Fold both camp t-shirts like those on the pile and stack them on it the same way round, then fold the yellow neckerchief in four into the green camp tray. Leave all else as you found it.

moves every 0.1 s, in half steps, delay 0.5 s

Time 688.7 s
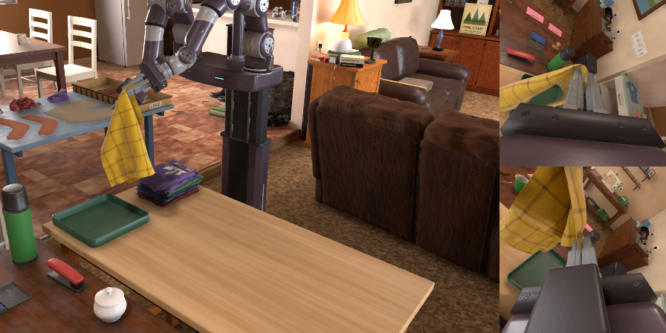C524 R390628642467530410427432504006e418550725 L404609625421542456439446557007e481536691

R524512492491504484500 L504496505481520487500
R527512493492504486500 L504496505479520485500
R527508493492504486500 L501496504479520485500
R526506491491502484500 L501496504481520487500
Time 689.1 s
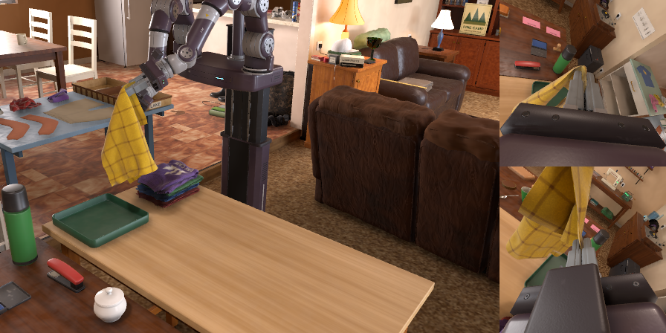C524 R397632640468528409419442511006e422555722 L404608625420546461444465575007e482536690

R523506491491504484500 L504496505481520487500
R524506492491504484500 L502496506481520487500
R521502492491504484500 L502496506481520487500
R521502492492502486500 L504496505481522487500
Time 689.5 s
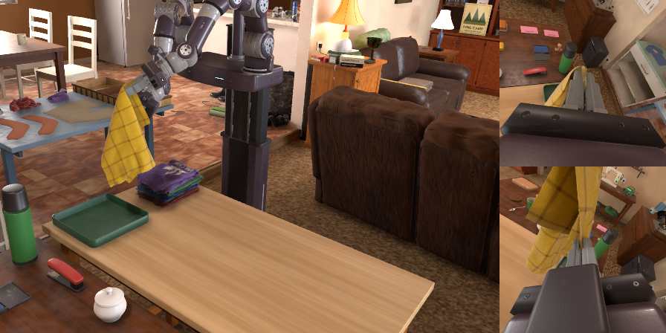C524 R401634637468526409414452517006e425558721 L404608626420549466452480585007e482535689

R521502492492502486500 L504496505481522487500
R520500493491502484500 L501498504481522487500
R518500494491502484500 L501498504481522487500
R517498493492502486500 L502496506481522487500
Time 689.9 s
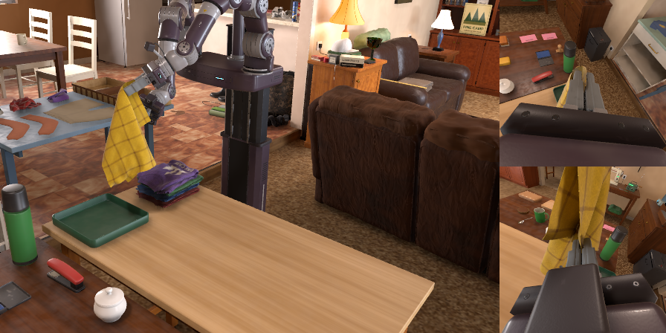C524 R407636635468524408409464522006e429561719 L404608626420552471465498593007e482535688

R515498494492502486500 L502496506482520489500
R515498497492502486500 L502496506482520489500
R515498497492502486500 L502496506484520489500
R512498496493502488500 L501496504486518491500
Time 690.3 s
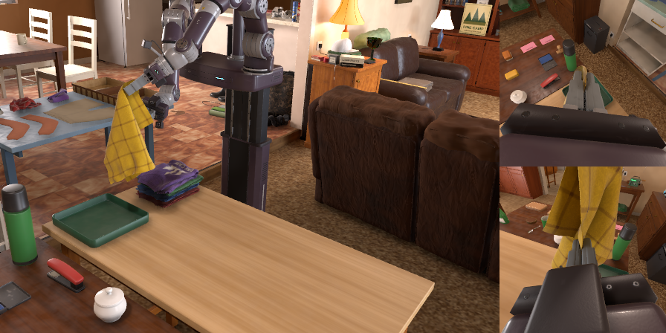C524 R411636632469521407406476526006e431563718 L405609627421556476481515597007e482534687

R508498497494502489500 L502496503486516491500
R507498500496500491500 L501496504487516492500
R507496500497500492500 L501496504491512494500
R506498501498500494500 L501496504492510496500
